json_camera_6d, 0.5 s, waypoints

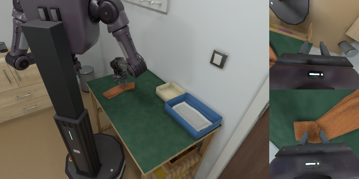R -89 -35 1316, 25 74 63, -95 31 1, 40. L -464 -117 1310, 2 74 67, -73 -44 52, 41. Base. Camera 803, 1 -79 -61
{"right": {"position": [-0.089, -0.035, 1.316], "rotation": [0.182, 0.598, -0.780, -0.952, 0.306, 0.013], "gripper": 0.040}, "left": {"position": [-0.464, -0.117, 1.310], "rotation": [-0.681, 0.498, -0.537, -0.732, -0.445, 0.516], "gripper": 0.041}, "base": [0.000, 0.000, 0.000]}

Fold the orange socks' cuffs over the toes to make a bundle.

{"right": {"position": [-0.119, -0.046, 1.299], "rotation": [0.195, 0.597, -0.778, -0.951, 0.310, 0.000], "gripper": 0.040}, "left": {"position": [-0.464, -0.117, 1.310], "rotation": [-0.681, 0.498, -0.537, -0.732, -0.445, 0.516], "gripper": 0.041}, "base": [0.000, 0.000, 0.000]}
